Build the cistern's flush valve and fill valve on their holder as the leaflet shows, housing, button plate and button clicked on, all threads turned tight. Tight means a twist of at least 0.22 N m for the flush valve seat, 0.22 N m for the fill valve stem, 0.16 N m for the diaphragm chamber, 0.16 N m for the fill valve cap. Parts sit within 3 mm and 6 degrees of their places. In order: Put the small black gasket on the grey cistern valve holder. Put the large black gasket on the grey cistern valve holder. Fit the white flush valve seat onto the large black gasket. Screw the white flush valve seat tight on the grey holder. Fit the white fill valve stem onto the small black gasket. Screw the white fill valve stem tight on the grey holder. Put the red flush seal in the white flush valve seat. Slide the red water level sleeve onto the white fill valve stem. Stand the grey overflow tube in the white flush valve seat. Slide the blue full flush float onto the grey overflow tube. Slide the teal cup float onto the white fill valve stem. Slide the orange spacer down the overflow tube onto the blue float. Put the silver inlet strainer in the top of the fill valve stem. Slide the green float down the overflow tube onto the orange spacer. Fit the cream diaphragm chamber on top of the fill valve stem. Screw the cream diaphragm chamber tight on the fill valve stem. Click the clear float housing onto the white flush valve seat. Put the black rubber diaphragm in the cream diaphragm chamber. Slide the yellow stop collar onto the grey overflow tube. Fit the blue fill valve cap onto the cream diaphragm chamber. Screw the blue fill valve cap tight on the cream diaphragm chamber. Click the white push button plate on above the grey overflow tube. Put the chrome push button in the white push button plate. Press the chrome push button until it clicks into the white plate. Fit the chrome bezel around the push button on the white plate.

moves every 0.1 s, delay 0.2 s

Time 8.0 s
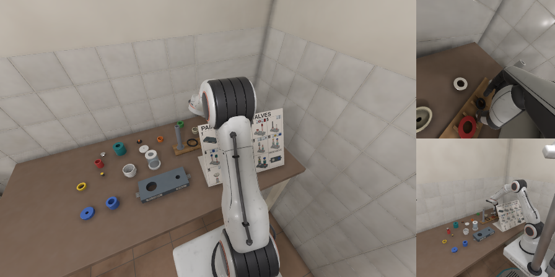C545 R515672432500600500584500555026t521533677i522599678m509562605r486557594l470556584e512551327

R500505499
R501505499
R501505499
R500505499
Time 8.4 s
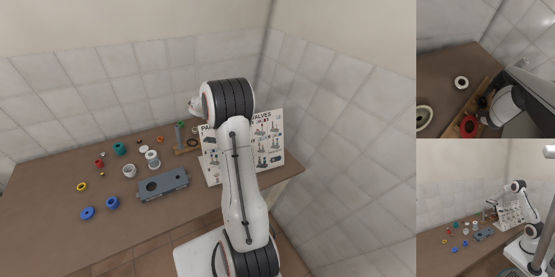C545 R515675432500600500584500555026t521533677i522599678m509562605r486557594l470556584e511552328

R500499499
R501499499
hold
hold
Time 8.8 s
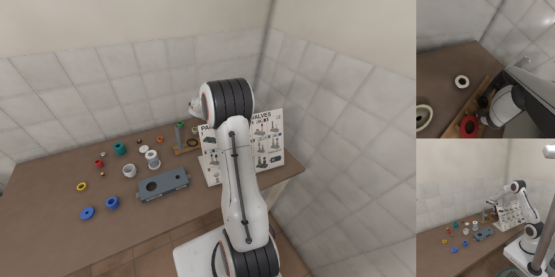C545 R515676432500600500584500555026t521533677i522599678m509562605r486557594l470556584e511552328

hold
Ri499501501
Rt500503500
Rt500506500i499496500
R500499499i500494500
Rt500505500i500493500
Rt500504500i500494500
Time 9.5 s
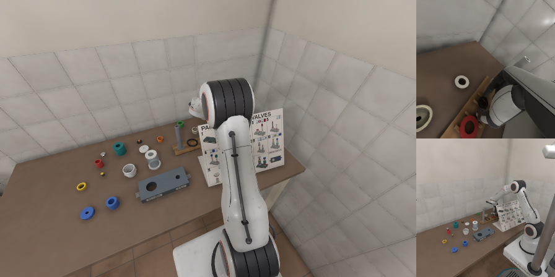C545 R516676432500600500584500555021t521537677i521598678m509562605r486557594l470556584e511552328

Rt500504500i501493500
Rt500501500i500496499
Rt500503499i501494498m500500498r500500498l500500498
Rm500500496r500500496l500500496
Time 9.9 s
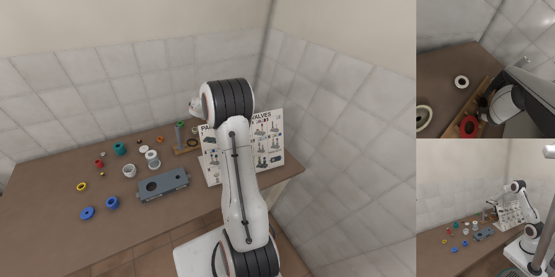C545 R516676432500600500584500555015t521541677i521593679m509562605r486557594l470556584e511552328

Rm500500495r500500496
Rm500500496r500501496l501501497
Rm500500496r500501497l501501497
Ri500496499
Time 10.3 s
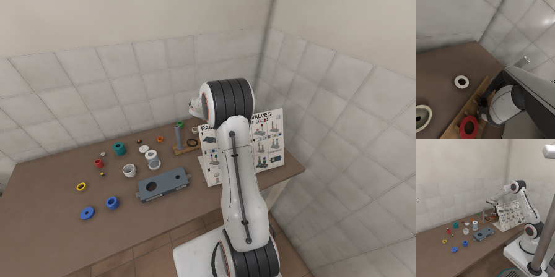C545 R516676432500600500584500555013t522542676i522592678m509562600r486557589l470556581e511552328

Rr500501498l500500499
hold
R500498499
R500487499
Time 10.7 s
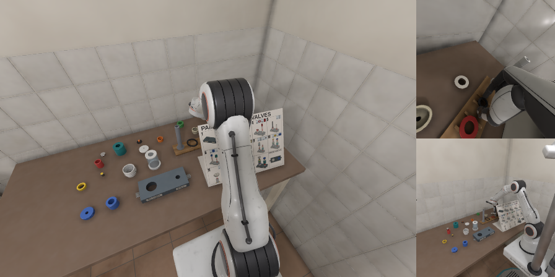C545 R516676432500600500584500555013t522543676i522592678m509562597r486558586l470557578e511552328

R499471498
R497454497
R493444495500499500500
R487441490500498500500
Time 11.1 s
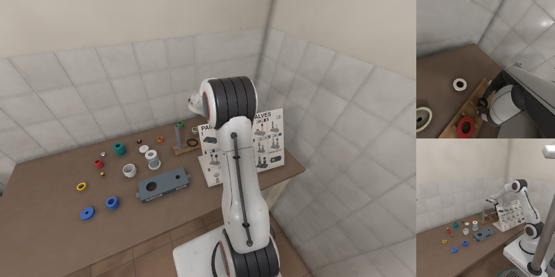C545 R515668432500600500584500555013t521542676i522590678m509562597r486559586l469557578e512550325

R480442485500498499500
R474447480499498499500
R468451476499497500500
R464457471499496500500
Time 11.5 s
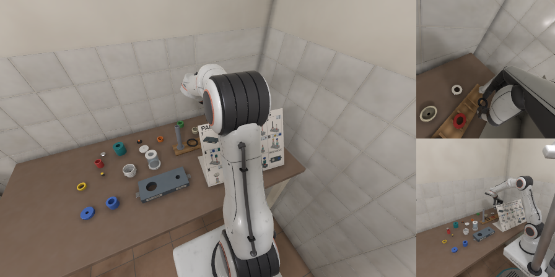C545 R508643427500600501582499557013t521542676i522590678m509562597r486559586l469557578e513542313

R461463466499496500500
R458471463499496500500
R457476460499496501500
R457483457498496501500t501502500
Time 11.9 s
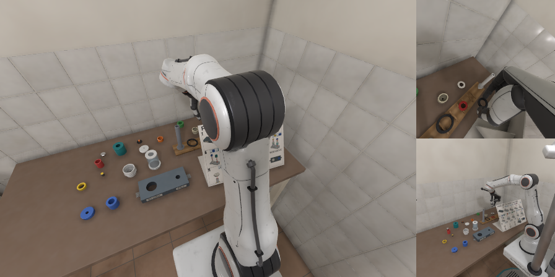C545 R493625414501600502579498561012t521542676i522590678m509562597r486559586l469557578e513537300

R458488455498495501500
R461497452499494500500
R464505449499494500500t500503499
R470515447498494501500
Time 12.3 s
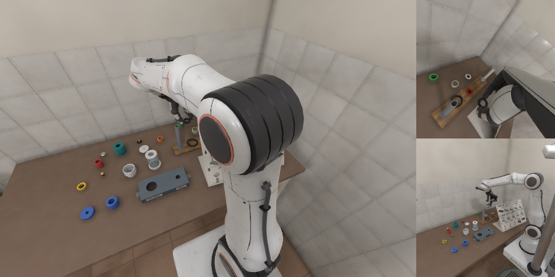C545 R474619396500600502575498566012t522542677i522590678m509562597r486559586l469557578e513534290

R477524448498493501500
R487535453498493501500
R494545457498493501500
R501553465499495501500
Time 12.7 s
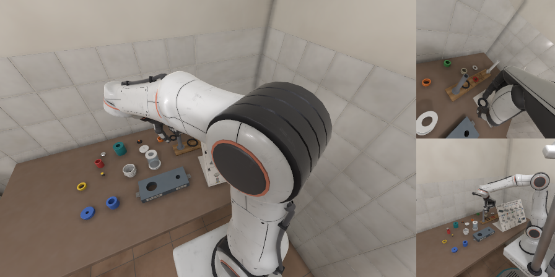C545 R462627374501600502568498573012t522543676i522590678m509562597r486559586l469557578e517532281

R505556473499496501500
R506554482499496501500
R505550489499497501500
R503541494
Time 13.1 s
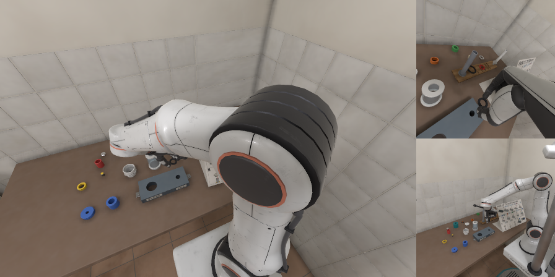C545 R463650360501600502562498578012t522543676i522590678m509562597r486559586l469557578e517532279

R502531498
R501517499
hold
hold
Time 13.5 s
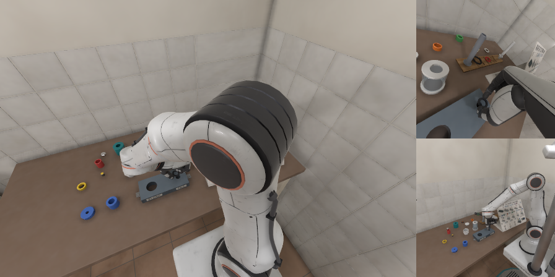C545 R464666358500600501561499579012t522543676i522590678m509562597r486559586l469557578e510533283

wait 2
R501500500
R501500501
R501501501
hold
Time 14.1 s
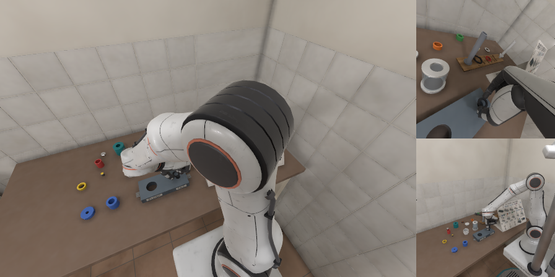C545 R464667358500600501561499579012t522543676i522590678m509562597r486559586l469557578e510533284

hold
R501499500
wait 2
R503501500
R504503501
R505504501
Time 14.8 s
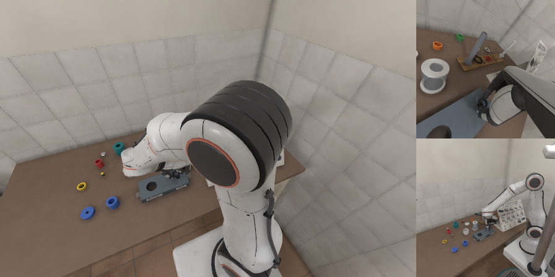C545 R464667358500600501561499579012t522543676i522590678m509562597r486559586l469557578e509533284

R503505500
R501505500i500498500
R500503500500499500500t500501500i500499500
Rt500499500i500500499
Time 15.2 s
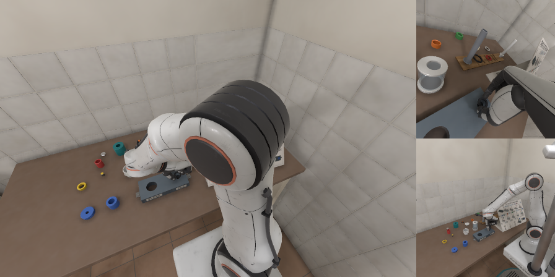C545 R465669359500600501561499579012t522543676i522590678m509562597r486559586l469557578e509534285

Ri500501500
Rt500498500i500502500
Rt500498500i500503500
Rt500495500i500505500
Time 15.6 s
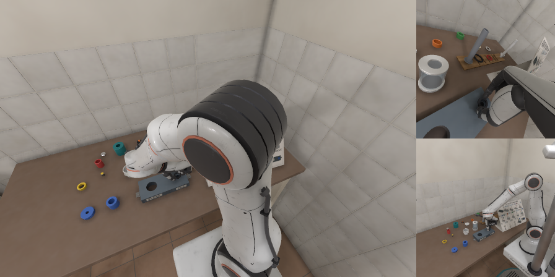C545 R465670359500600501560499580014t522541676i522592678m509562597r486559586l469557578e508534285

Rt500494500i500506500m500500503r500500503l500500502
Rt500495500r500498504
Ri499503500m500500503r500498505l500500502
R501495500m500500503r500500503l500500502
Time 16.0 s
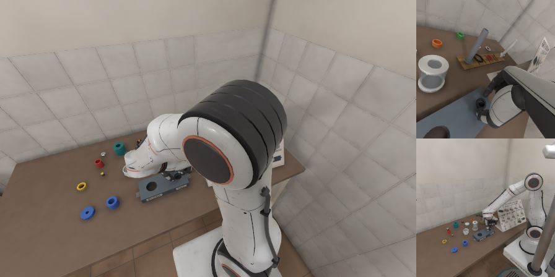C545 R465670359500600501560499580023t522536676i522598678m509562599r486558588l469557579e508534285

R501481500500499500500t500499500m500500503r500500503l500500502
R501466502t500495500i500504500m499500503l501500502
R503453506500498500500t500489500i500509500m499500503r500500502
R504446511500497500500t500485500i500514500l501499501
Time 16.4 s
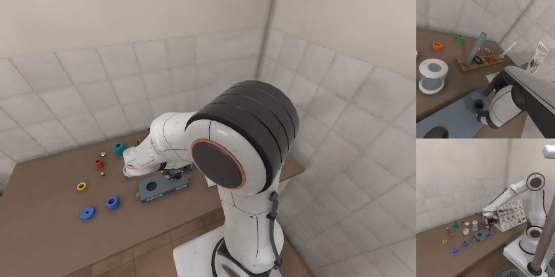C545 R465664359500600501559499580026t522534676i521600678m509561603r486557592l469557582e511533283

R505442518499497500500t500488500i500511500l500499501
R506445526499496500500l500499501
R508449534500495499500i500502500
R510454540500494499500
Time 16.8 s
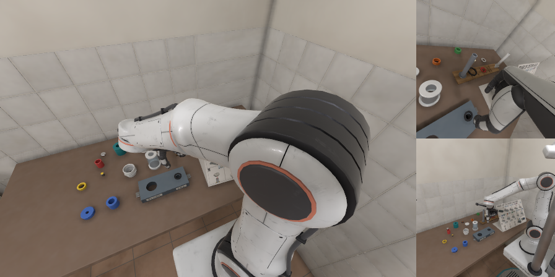C545 R466641365499600501556500583048t521518676i521614678m508561605r486557594l470556584e522531276

R511462546500493500500
R512473551500492500500
R513486556501492500500
R514501557502492500500
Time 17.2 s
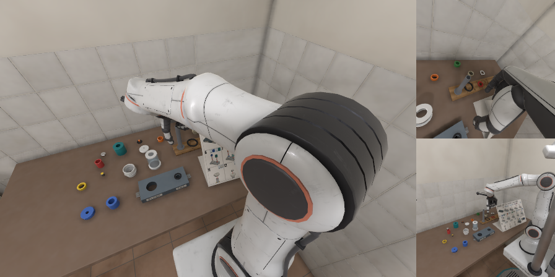C545 R470623382499600499547501588050t521517676i521615678m508561605r486557594l470556584e524531275

R513520553502492500500
R511535546502493500500
R509548535502494500500
R507554525502495500500
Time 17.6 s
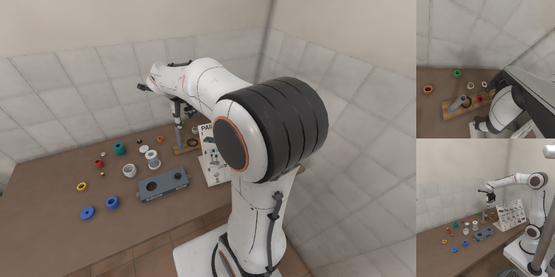C545 R474626406500600498536502593050t521517676i521615678m508561605r486557594l470556584e517533286

R505559517502497501500
R503559510502498501500
R502554504
R501547501502499500500
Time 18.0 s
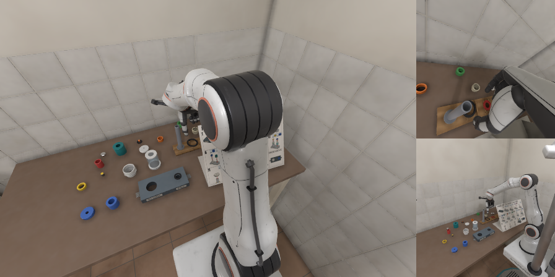C545 R477650416500600498529502596050t521517676i521615678m508562605r486557594l470556584e512537300

R500537499
R500528498
R500514498501500501500
hold
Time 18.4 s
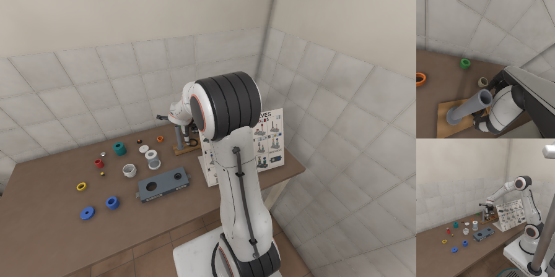C545 R477668418500600499528501596050t521517676i521615678m508562605r486557594l470556584e508541310

hold
hold
hold
hold
hold
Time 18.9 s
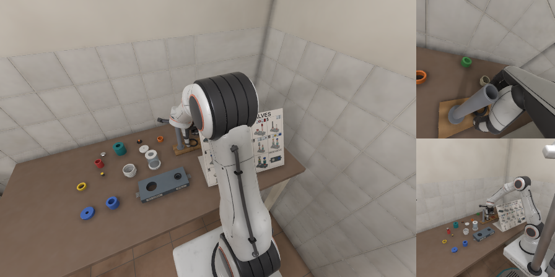C545 R477670418499600500528501596050t521517676i521615678m508562605r486557594l470556584e507542311

hold
R501500498
R501502498
R501504498501500499500
R501505498
R501505498
R501504499
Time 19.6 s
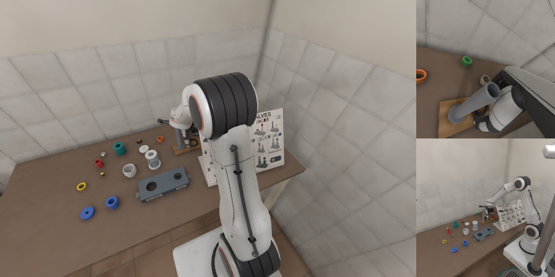C545 R477671417500600500528500596050t521517676i521615678m508561605r486557594l470556584e507542312

R501504499
R501505499
R501505499
R501504499
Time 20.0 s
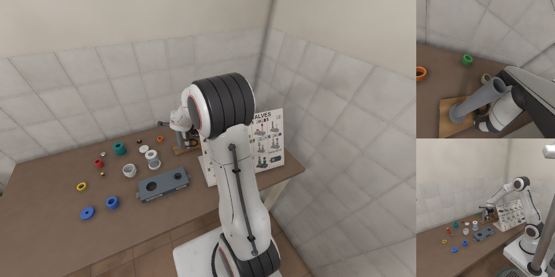C545 R477674417500600500528500596050t521517676i521615678m508561605r486557594l470556584e507543313

R501502499
hold
hold
Rt500504500i500497500
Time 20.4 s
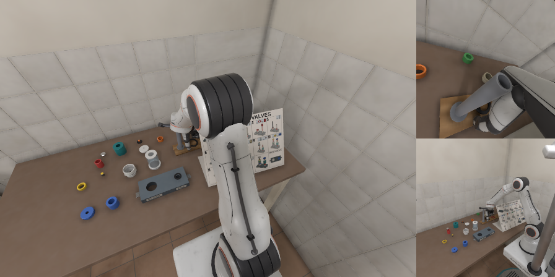C545 R477676417500600500528500596050t521517676i521615678m508561605r486557594l470556584e506544314

Rt500506500i500495500
Rt500506500i500495500
Rt500504500i500495500
Rt500504500i500495500
Ri500496500
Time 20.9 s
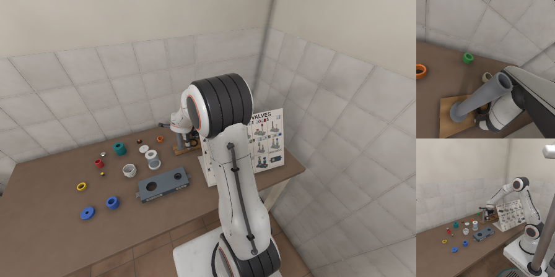C545 R477676417500600500528500596043t522522676i521611678m508561605r486557594l470556584e506544314

Rt500504500i500496500
Rt500504500i500501500
Rt500501500i500498500
Rt500502500i500496500m501500497r500500497l501500498
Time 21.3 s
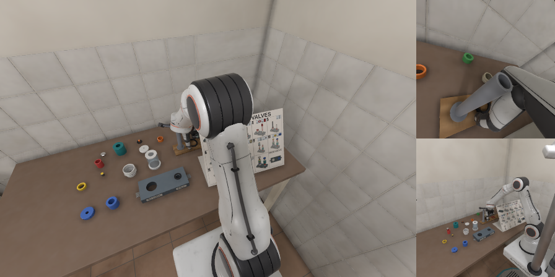C545 R477676417500600500528500596037t521526676i522607678m508561605r486557594l470556584e506544314

Rt500503500m501500496r500500496l501501496
Rt500504500m500500495r500500496
Rt500504500i500496500m500500496r500501496l500501497
Rt500504500m500501497
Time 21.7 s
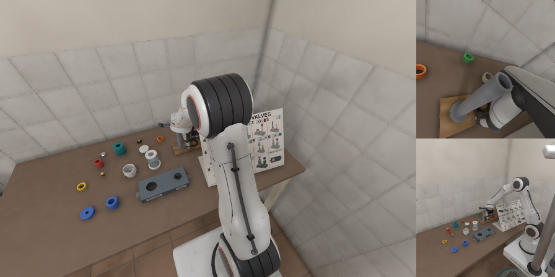C545 R477676417500600500528500596034t521528676i521605678m509562602r486557591l470556581e506544314

Rt500504499i500496499m500501498r499501497
Rt500505499i500495499l500500499
Rm500500499
R500496500
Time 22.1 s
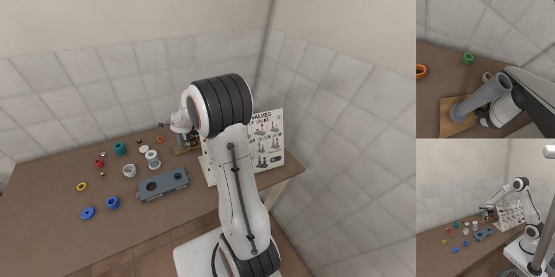C545 R477676417500600500528500596031t521530676i521603678m509562598r486558587l470557579e506544314

R501483500
R502468498
R504453494500498500500i500498500
R506445490499495499500t500499501i500500501m500500509r500499508l501498507
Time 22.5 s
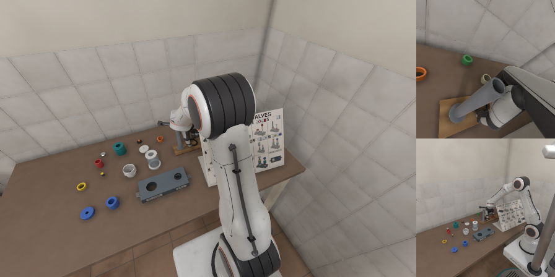C545 R478671417500600501528499596026t521534676i521600677m509562597r486558586l469557578e507543312

R506453488499494498500t500502501i500497501
R503476492i500496500
Rt500505500i500494500r500500501
Rt500505500i500494500
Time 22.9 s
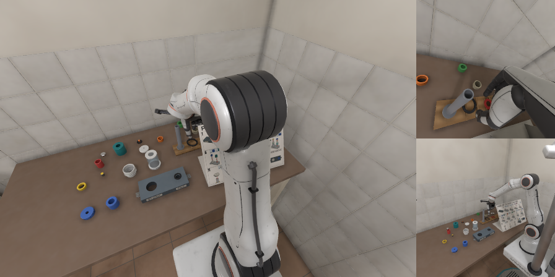C545 R479651414502600501522499598024t521534677i522598678m509562605r486557594l470555585e513536300

Rt500504500i500495500
Rt500504500i500494500
Rt499504500i500494500
Rt499504500i500494500
